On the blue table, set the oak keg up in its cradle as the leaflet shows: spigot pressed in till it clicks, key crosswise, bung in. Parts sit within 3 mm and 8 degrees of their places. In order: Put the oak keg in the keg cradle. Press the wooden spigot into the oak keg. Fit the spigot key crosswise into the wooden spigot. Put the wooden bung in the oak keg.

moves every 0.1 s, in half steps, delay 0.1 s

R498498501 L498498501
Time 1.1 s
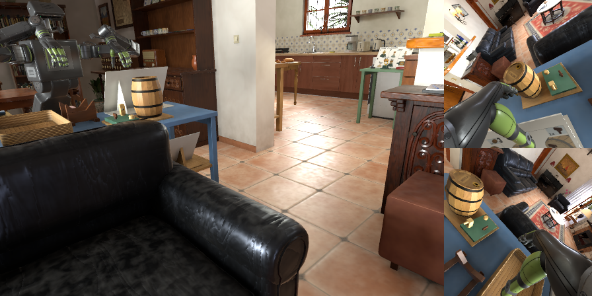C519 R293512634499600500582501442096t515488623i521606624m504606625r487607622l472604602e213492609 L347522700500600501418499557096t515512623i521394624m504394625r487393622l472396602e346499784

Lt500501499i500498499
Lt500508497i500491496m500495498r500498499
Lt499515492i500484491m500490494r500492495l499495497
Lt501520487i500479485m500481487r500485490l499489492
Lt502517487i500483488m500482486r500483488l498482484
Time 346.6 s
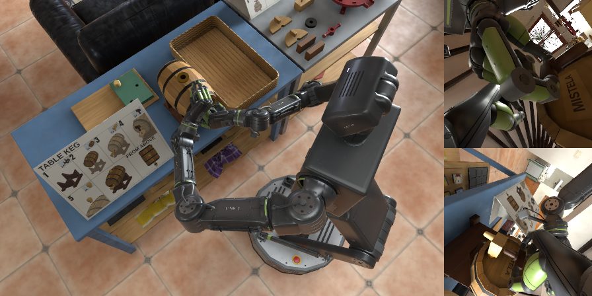C566 R470775409439520577422503438022t517521607i517572608m506545564r490542557l478541552e578784428 L465746418477469592407535488000t515460623i518449625m506456568r490459561l479460555e467740302

R500502500499498503500t499504498r500501500
R499502498
hold
hold
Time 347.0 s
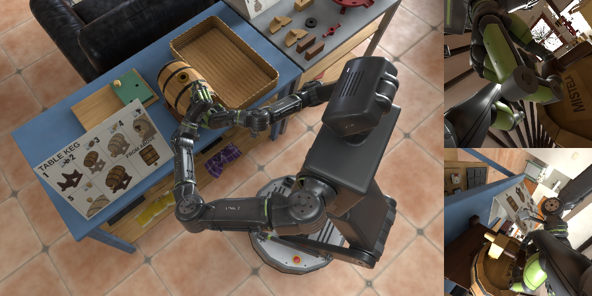C566 R469776409438520576422502437021t516522606i517572608m506545564r490542557l478541552e578785428 L465746418477469592407535488000t515460623i518449625m506456568r490459561l479460555e467740302

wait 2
R502502499
R502504499
R502504499
R502504499
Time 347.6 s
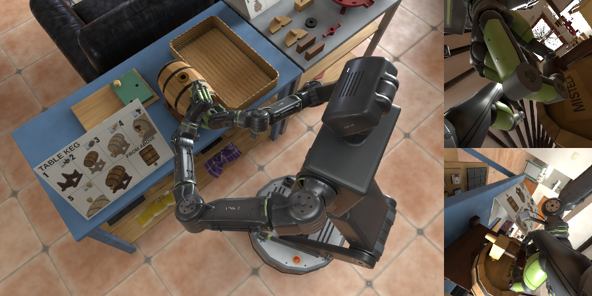C566 R469777409439520576422502437021t516522606i517572608m506545564r490542557l478541552e579785428 L465746418477469592407535488000t515460623i518449625m506456568r490459561l479460555e467740302

R502504499t501503500
R502502499
R502502499
R502502499
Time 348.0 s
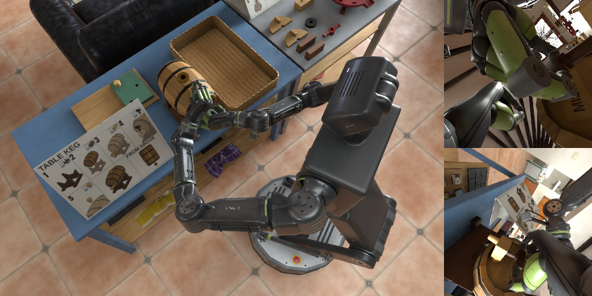C566 R469778409438520576422502437022t516521606i517572608m506545564r490542557l478541552e579785428 L465746418477469592407535488000t515460623i518449625m506456568r490459561l479460555e467740302

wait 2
R502498499
hold
R502500499
R502504499
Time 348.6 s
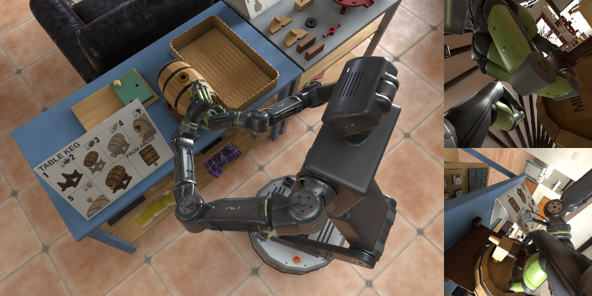C566 R469779409438520576422502437022t516521606i517572608m506545564r490542557l478541552e579785428 L465746418477469592407535488000t515460623i518449625m506456568r490459561l479460555e467740302

R502506499
R502506499
R502508499
R502508499
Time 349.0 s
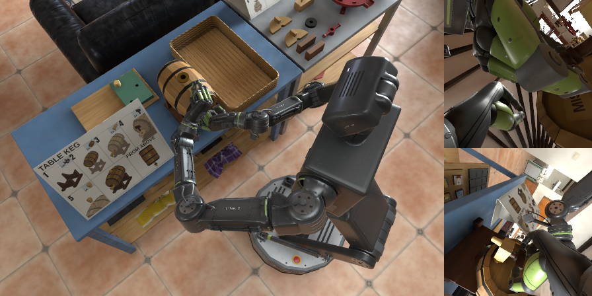C566 R469780409439520576422502437022t516521607i517572608m506545564r490542557l478541552e580786427 L465746418477469592407535488000t515460623i518449625m506456568r490459561l479460555e467740302

R502508499
R502508499
R502506499
R502506499
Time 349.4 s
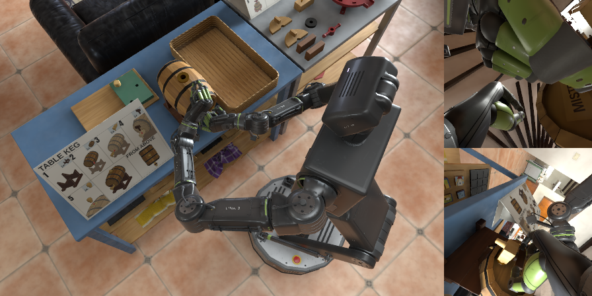C566 R469783410438520576422502437022t516521607i517572608m506545564r490542557l478541552e581786427 L465746418477469592407535488000t515460623i518449625m506456568r490459561l479460555e467740302

R502504499
hold
hold
Rt500502499i500498499 L498496496
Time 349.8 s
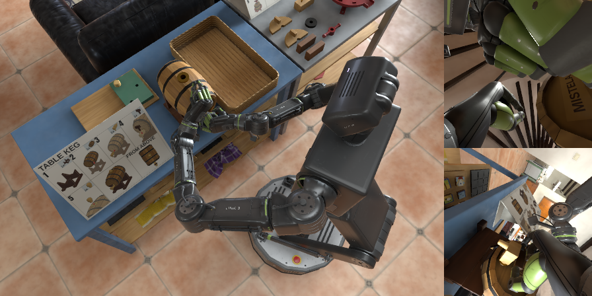C566 R469783410438520576422501437022t516521607i517572608m506545564r490542557l478541552e581786427 L465746418477469592407535488000t515460623i518449625m506456568r490459561l479460555e467740302

Rt501500500i500499500 L496494495
Rt500498500i500502500 L492492493
R502498499t498496500i500504500 L490492489
Rt498495501i500506500m500499503r500500502l500500502 L489490485
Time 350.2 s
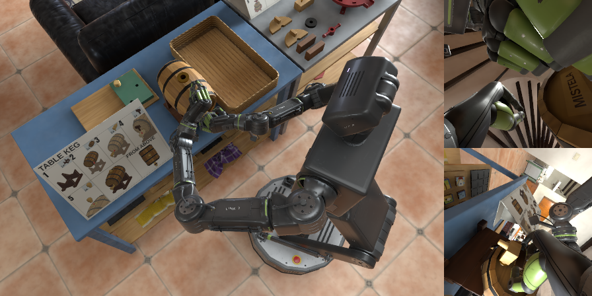C566 R470783410438520576422502437024t516520607i517573608m506545564r490542557l478541552e581786427 L464745417477470592407535488000t515460623i518449625m506456568r490459561l479460555e466740300

R504496498t499495501i499504500m500499506r500500503 L488490488
R511494490t501498500m500499507r500500504l501497503 L487486486
R519492480m500500506r500498506l501498503 L484480485
R532486465m500500504r500498504l501499503 L483470483
